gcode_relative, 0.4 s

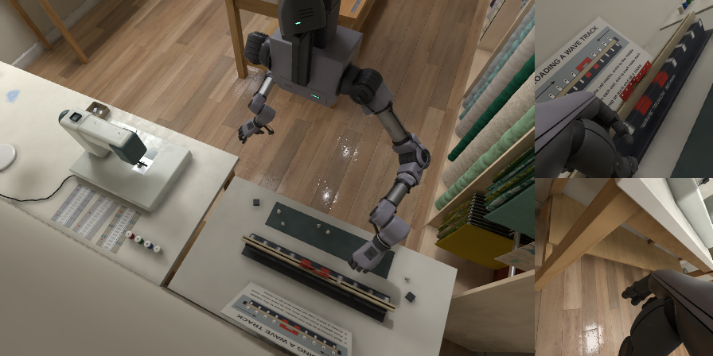R 105 -268 798, -30 -14 -94, 75 -65 -14, 96, tips 15 -12 123, 26 105 124, 5 106 125, -16 106 122, -40 102 103. L 516 465 974, 14 -2 -99, -91 40 -13, 6, tips 15 -32 125, 22 -61 126, 5 -43 74, -11 -40 66, -27 -38 60. Base. Camera 900 376 2207, -38 -28 -88, -51 86 -5

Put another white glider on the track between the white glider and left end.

T2 G91 G1 X-34.2 Y8.7 Z-24.5 A-0.1 B0.5 C-24.3 S5.6
